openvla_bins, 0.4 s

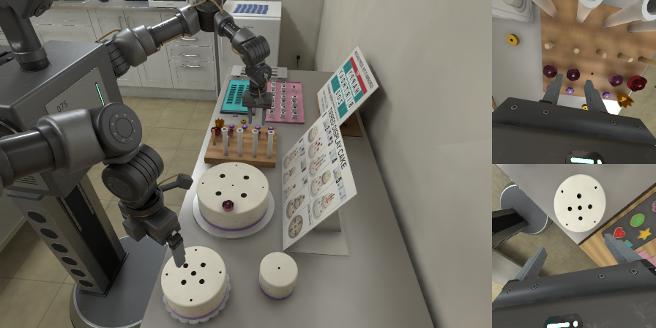R -180 169 616, 0 75 66, 82 38 -43, 110. L 43 -171 1184, 0 75 66, -98 -12 13, 42. Base. Camera 1579, 0 -75 -66

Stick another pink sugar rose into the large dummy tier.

128 128 128 128 128 128 255 129 140 144 128 128 128 97 128 128 128
